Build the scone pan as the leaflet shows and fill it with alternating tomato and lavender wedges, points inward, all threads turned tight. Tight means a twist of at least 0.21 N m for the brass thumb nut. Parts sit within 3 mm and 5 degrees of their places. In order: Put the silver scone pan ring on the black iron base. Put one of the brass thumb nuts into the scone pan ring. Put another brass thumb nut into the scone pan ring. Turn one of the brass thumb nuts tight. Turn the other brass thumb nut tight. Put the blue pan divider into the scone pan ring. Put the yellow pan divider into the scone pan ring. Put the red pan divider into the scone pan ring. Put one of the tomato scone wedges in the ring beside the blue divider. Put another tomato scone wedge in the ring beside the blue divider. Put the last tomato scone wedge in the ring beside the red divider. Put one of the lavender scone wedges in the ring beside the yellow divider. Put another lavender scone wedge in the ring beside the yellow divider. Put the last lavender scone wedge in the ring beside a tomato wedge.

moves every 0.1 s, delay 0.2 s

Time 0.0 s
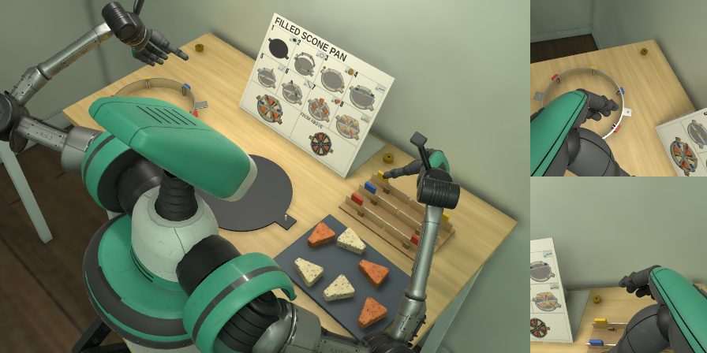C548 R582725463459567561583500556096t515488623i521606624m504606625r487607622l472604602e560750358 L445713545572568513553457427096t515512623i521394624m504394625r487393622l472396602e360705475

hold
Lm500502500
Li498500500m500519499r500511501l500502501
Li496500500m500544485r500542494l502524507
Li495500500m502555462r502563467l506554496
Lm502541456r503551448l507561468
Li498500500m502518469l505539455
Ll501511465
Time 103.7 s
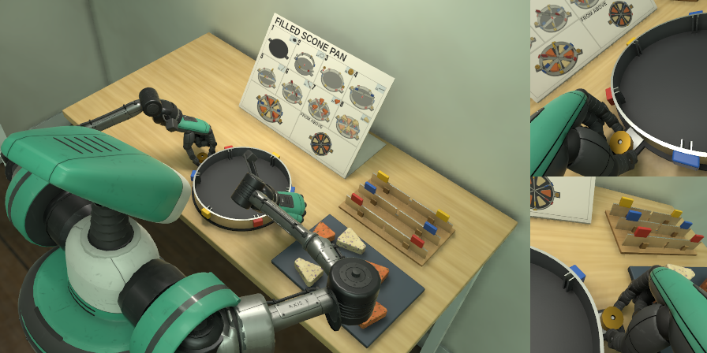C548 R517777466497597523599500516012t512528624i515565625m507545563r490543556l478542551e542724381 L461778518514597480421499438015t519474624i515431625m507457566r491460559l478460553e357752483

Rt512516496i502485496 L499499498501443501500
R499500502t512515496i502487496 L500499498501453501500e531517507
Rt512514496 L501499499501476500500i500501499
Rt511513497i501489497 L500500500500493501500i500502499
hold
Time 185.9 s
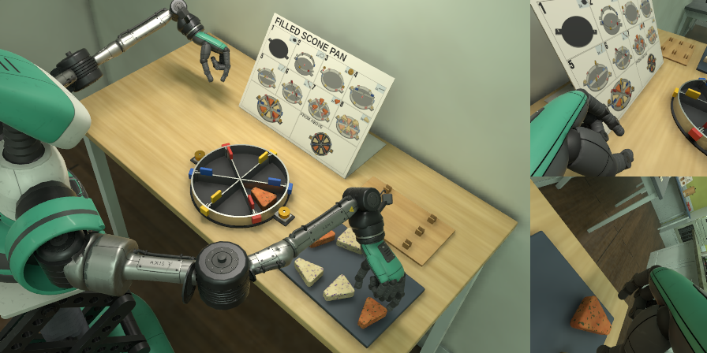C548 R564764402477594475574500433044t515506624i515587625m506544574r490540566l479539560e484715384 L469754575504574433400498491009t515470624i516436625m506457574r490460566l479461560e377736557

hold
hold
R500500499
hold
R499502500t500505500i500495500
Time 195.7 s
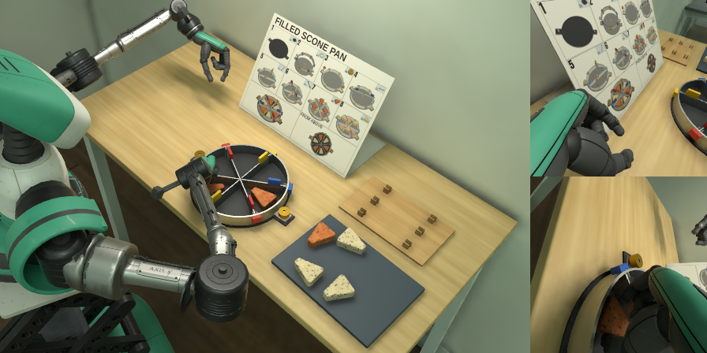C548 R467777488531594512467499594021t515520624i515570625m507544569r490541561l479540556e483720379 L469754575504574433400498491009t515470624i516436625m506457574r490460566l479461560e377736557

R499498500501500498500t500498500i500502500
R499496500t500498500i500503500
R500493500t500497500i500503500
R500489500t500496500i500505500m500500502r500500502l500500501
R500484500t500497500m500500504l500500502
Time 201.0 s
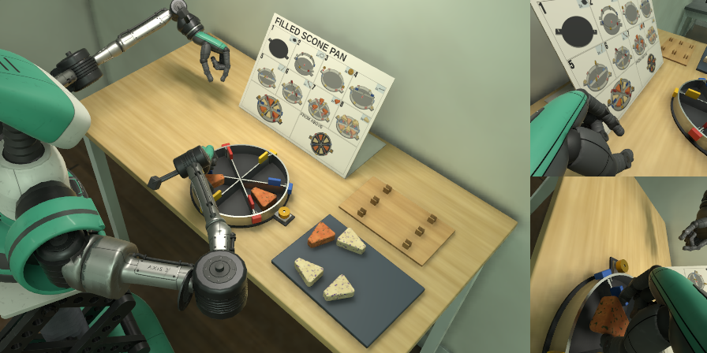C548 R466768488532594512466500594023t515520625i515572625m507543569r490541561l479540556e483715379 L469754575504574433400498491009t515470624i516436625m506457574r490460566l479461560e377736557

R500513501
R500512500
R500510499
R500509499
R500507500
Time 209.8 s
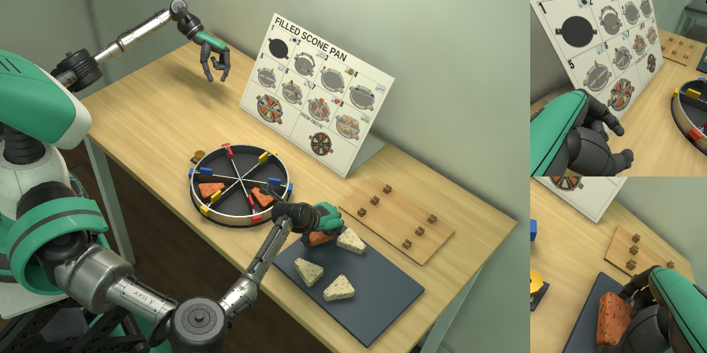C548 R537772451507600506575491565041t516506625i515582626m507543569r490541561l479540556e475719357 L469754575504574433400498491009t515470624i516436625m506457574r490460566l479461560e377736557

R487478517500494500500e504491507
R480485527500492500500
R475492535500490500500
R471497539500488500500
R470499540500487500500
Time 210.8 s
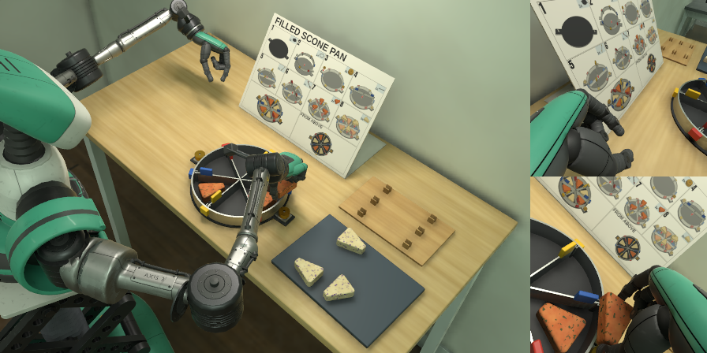C548 R513761482505600508549491586040t515507625i515582626m507543569r490541561l479540556e481715372 L469754575504574433400498491009t515470624i516436625m506457574r490460566l479461560e377736557

R470498541500487500500e506499534
R471500540501488500500e504499534
R472501537501489500500e502501532
R477504530501491500500e500503527
R483509521500493500500e500505520
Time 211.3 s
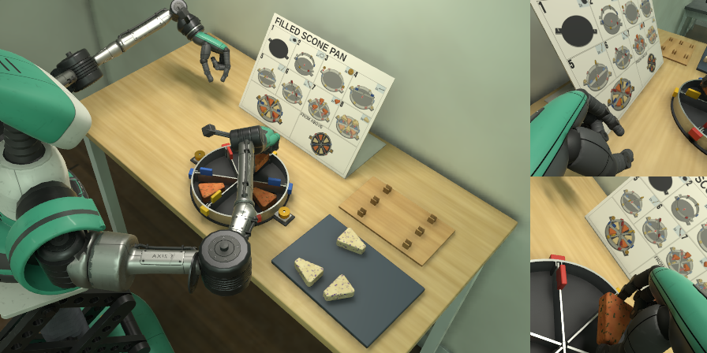C548 R495762506502600508526491596039t515508625i516581626m507543569r490541561l479540556e485715393 L469754575504574433400498491009t515470624i516436625m506457574r490460566l479461560e377736557

R490511511500496500500e500505511
R496512505501498500500
R500506501
hold
hold
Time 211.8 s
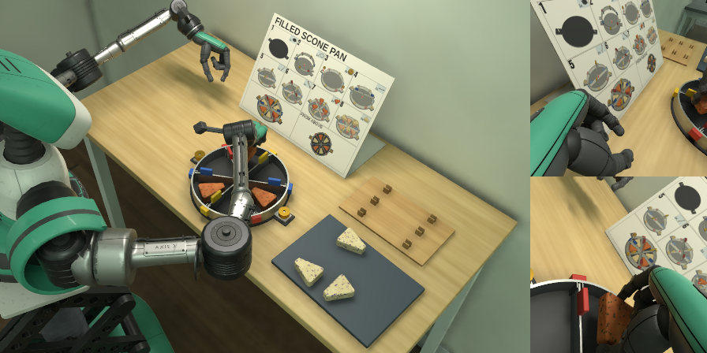C548 R490767513502600509519491598039t515508625i516581626m507543569r490541561l479540556e485718399 L469754575504574433400498491009t515470624i516436625m506457574r490460566l479461560e377736557

hold
R499502501
R499504501500501500500
R499506502
R500508503
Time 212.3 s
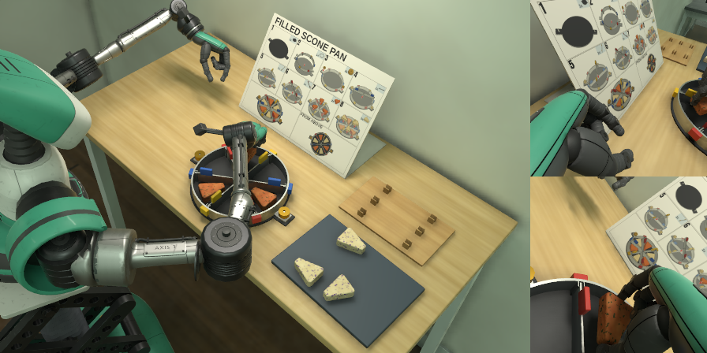C548 R490768513502600509519491598039t515508625i516581626m507543569r490541561l479540556e485718399 L469754575504574433400498491009t515470624i516436625m506457574r490460566l479461560e377736557

R500511502500501500500
R500511501t501504500i499496499
R500510500
R500510500
R499509500
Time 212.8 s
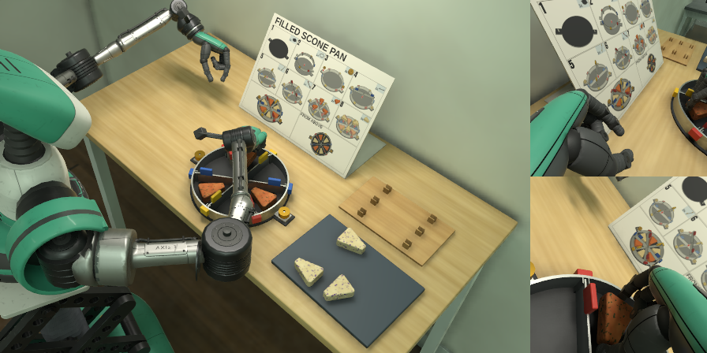C548 R490773514502600509520491597039t516508625i515580625m507543569r490541561l479540556e484721401 L469754575504574433400498491009t515470624i516436625m506457574r490460566l479461560e377736557

R499507500
R500504500
R500502500
R500501499
R500500499
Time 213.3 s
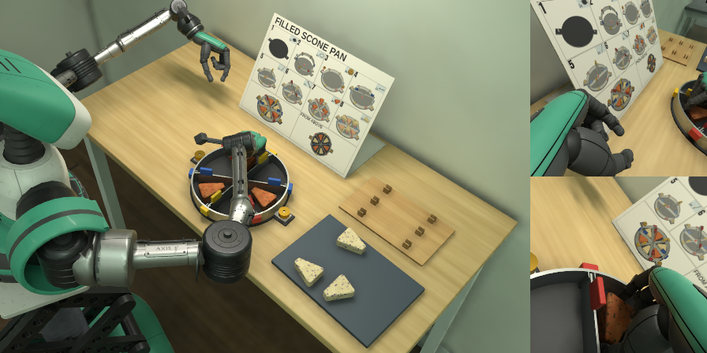C548 R490777514502600509520491597038t516508625i514580625m507543569r490541561l479540556e484723401 L469754575504574433400498491009t515470624i516436625m506457574r490460566l479461560e377736557

hold
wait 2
R500500500500499500500
Rt499504500i501497500
hold
R499499500
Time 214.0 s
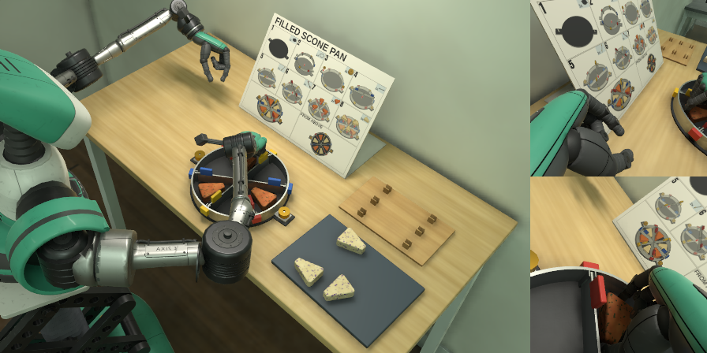C548 R490777514502600509520491598038t516508625i514580625m507543569r490541561l479540556e484723401 L469754575504574433400498491009t515470624i516436625m506457574r490460566l479461560e377736557

hold
hold
R500499500
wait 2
R500500500500500501500t500502500i500498500
R500500500501500502500t500499500i500499500
R500499500500500500500i500501500
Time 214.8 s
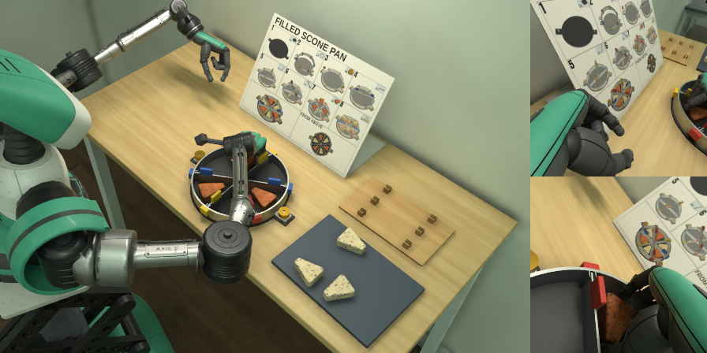C548 R490777514501600509520491598038t515508625i515580625m507543569r490541561l479540556e484723401 L469754575504574433400498491009t515470624i516436625m506457574r490460566l479461560e377736557

R500498500t500498500i500502500
R499496500500500499500t500498500i500503500
R500493500t500497500i500503500
R500488500t500496500i500507500m500500502r500500502l500500501e500491500
R500484500m500500503l500499502
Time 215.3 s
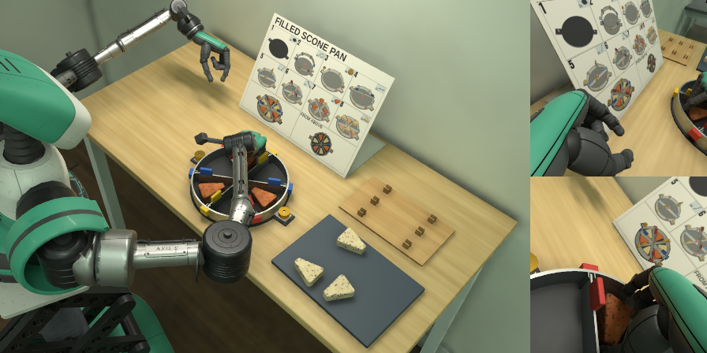C548 R490776514502600509520491598042t515506625i515583625m507543569r490541561l479540556e484723401 L469754575504574433400498491009t515470624i516436625m506457574r490460566l479461560e377736557

R500480500m500500504r500499503l500499503
R500480499t500501500r500500502
R500479500t500502500r500500502
R500483500r500500502l501500501
R500489500
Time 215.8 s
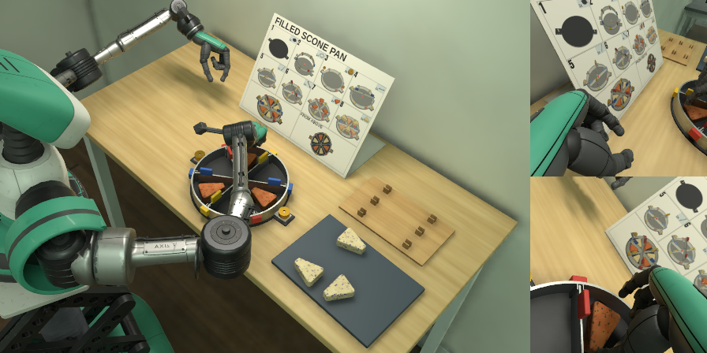C548 R490766514502600509520490598048t515503625i515589625m507543573r490541565l478539559e484718401 L469754575504574433400498491009t515470624i516436625m506457574r490460566l479461560e377736557

hold
Rm500500501
hold
R500500498500501500500t500502500i500498500
R505500488500502501500t500503500i500495500m500500499r500500499
R511499477500504503500t500503500i500495500m500500497r500500497l500500498
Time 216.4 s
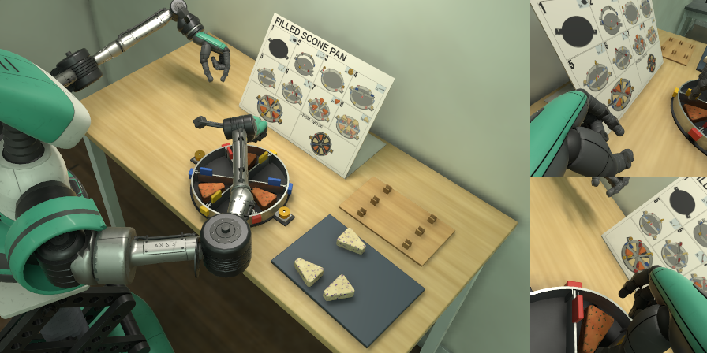C548 R490763514502600509520491598047t515504625i515589625m507543574r491541566l479539559e484717401 L469754575504574433400498491009t515470624i516436625m506457574r490460566l479461560e377736557

R516499465501506505500t499500500i500499500m499500500r499500500l500500501
R520499456501507506500t500501500i500502500l500500501e498500458
R522499452501507506500t500500499m500500502e495499456
R523499451501508506500t501500500e492501457
R523499451501508507500e489501458
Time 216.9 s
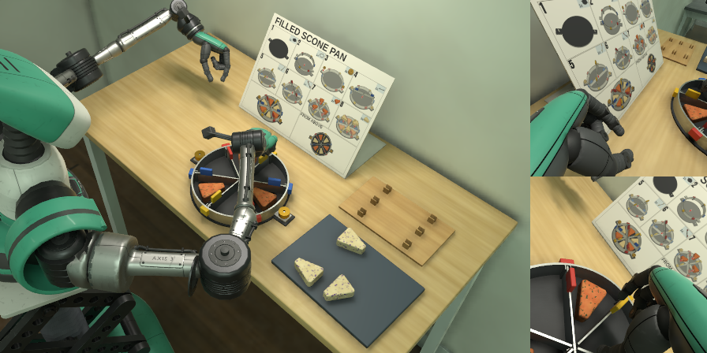C548 R498763497496599511530491595043t515507625i515586625m506543574r490540566l479539560e484717382 L469754575504574433400498491009t515470624i516436625m506457574r490460566l479461560e377736557

R523499450500508507500
R523499450500508506500
R523499451501508506500t499500500
R523499451501508506500
R523499451501508506500
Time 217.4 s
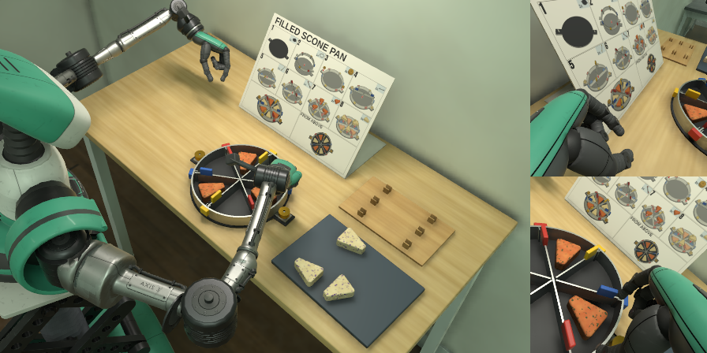C548 R510762470486598514545493589044t515506624i515587625m506543574r490541566l479539560e476718360 L469754575504574433400498491009t515470624i516436625m506457574r490460566l479461560e377736557

R523499451501508506500
R523500450501508506500
R523499450502509506500
R522500451502509506500
R521501454501508505500
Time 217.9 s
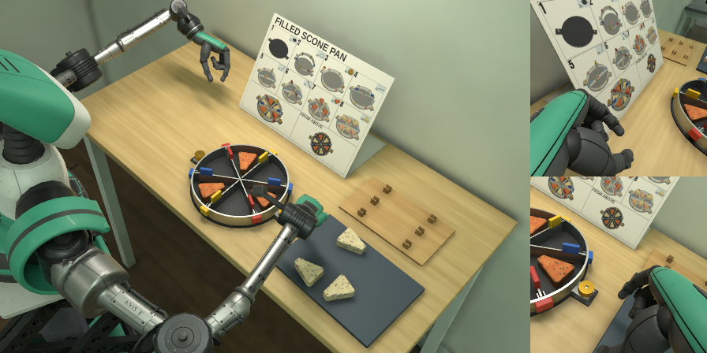C548 R522762447479596519558496582044t515506624i515587625m506543574r490541566l479539560e469719349 L469754575504574433400498491009t515470624i516436625m506457574r490460566l479461560e377736557

R519503460501506504500
R514506470501505503500
R508508481500503502500
R504505491
R501501498500501500500
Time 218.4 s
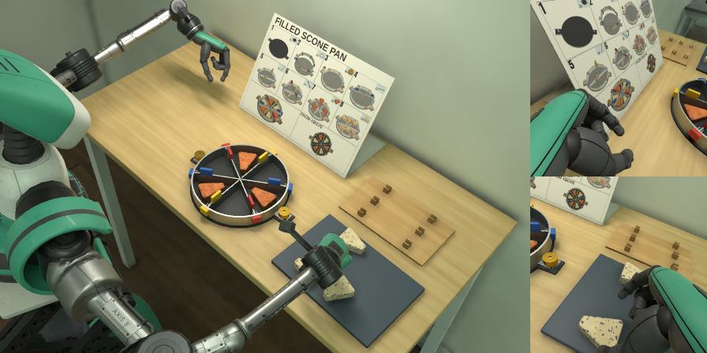C548 R532764423473593526569499573044t515506624i515587625m506543574r490541566l479539560e462719342 L469754575504574433400498491009t515470624i516436625m506457574r490460566l479461560e377736557

hold
R499500500500500500500
hold
R500501500t500502500i500496500
R499504502t500504500i500494500
R497508505i500494500
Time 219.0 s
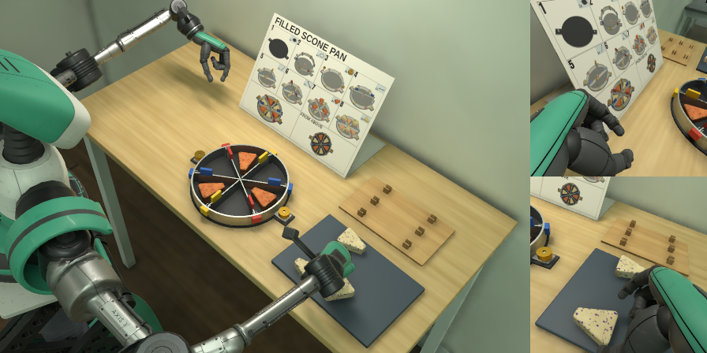C548 R533765422473593526569500572044t515506624i515587625m506543574r490541566l479539560e462719341 L469754575504574433400498491009t515470624i516436625m506457574r490460566l479461560e377736557

R495513506t500504500i500494500
R495515506t500504500i500495500
R495515505i500495500
R496514504t500503500i500495500
R497511502t500504500i500495500
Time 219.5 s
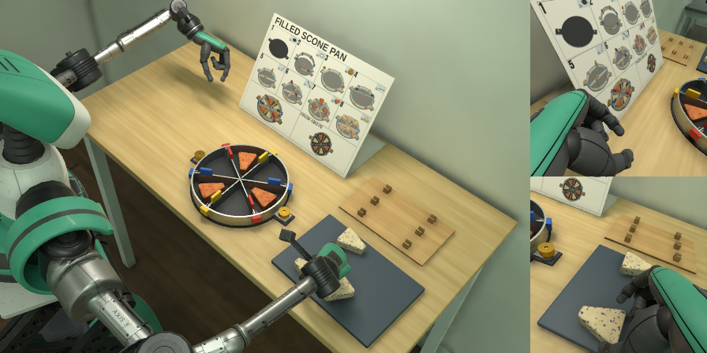C548 R531771425473593526569500572033t515512624i515578625m506543574r490541566l479539560e462720342 L469754575504574433400498491009t515470624i516436625m506457574r490460566l479461560e377736557

R498508501t500504500i500496500
R499504500t501504500i500496500
R500501500t500505500i500496500
Rt500501500i500501500
Rt500504499i500497499m500500499r500500499l500500499
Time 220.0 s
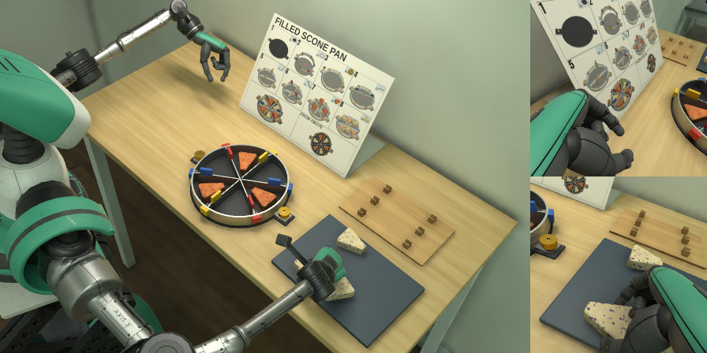C548 R530775426473593526569500572026t515517624i515573625m506543574r490541566l479539560e462720342 L469754575504574433400498491009t515470624i516436625m506457574r490460566l479461560e377736557

Rm500500497r500500497l500500498
Ri500495500l500500497
R500498500m500500497r500500497
R500494500m500500497l501501498
R500488500r500501498
R499480501499501500500t500505500i500495499
R497474502499502500500
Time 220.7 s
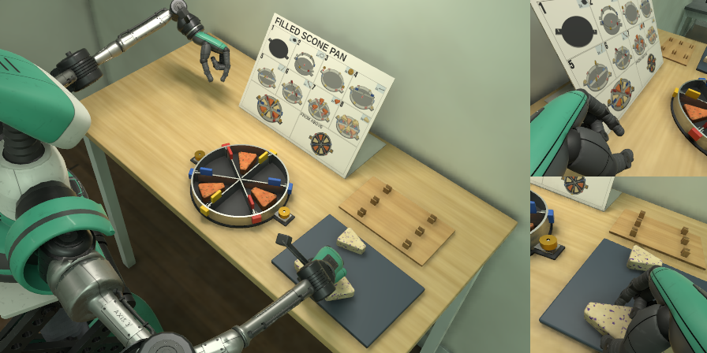C548 R530774426473593526569500572024t515518624i515571626m507543570r490540562l479540556e462720342 L469754575504574433400498491009t515470624i516436625m506457574r490460566l479461560e377736557

R492474508500505500500
R486479514500508501500
R478487521500512501500
R473493527500516500500
R469497531500518500500
